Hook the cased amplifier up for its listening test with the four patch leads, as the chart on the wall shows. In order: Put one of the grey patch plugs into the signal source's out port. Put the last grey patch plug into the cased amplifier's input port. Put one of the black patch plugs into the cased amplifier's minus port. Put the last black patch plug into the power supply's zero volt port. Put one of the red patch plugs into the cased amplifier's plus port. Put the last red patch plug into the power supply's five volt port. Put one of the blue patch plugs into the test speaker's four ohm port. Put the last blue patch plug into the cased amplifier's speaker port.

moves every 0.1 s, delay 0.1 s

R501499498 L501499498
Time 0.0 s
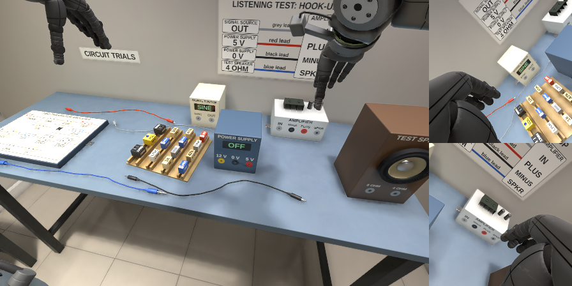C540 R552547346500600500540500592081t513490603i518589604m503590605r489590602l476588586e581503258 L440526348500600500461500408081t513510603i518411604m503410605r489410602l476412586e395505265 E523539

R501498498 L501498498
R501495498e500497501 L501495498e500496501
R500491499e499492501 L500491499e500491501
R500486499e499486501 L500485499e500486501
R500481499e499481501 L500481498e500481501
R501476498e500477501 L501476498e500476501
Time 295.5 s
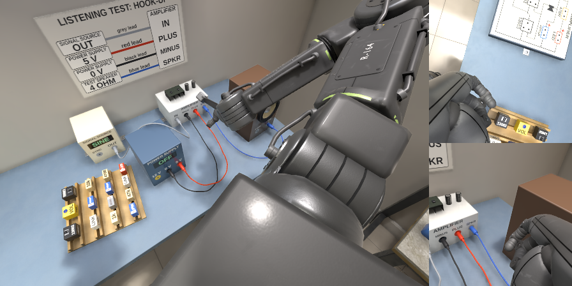C552 R498614364453586520543503590032t513509591i513570592m505537562r492534556l482533550e570534337 L390598265479545587522416549031t512491591i513430592m505464562r492466556l482468550e390540170 E447552

hold
hold
hold
hold
hold
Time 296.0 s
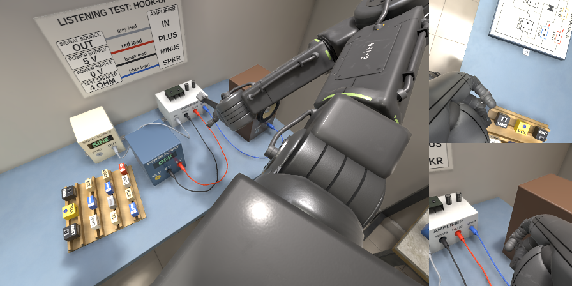C552 R498614364453586520543503590032t513509591i513570592m505537562r492534556l482533550e570534337 L390598265479545587522416549031t512491591i513430592m505464562r492466556l482468550e390540170 E447552

done
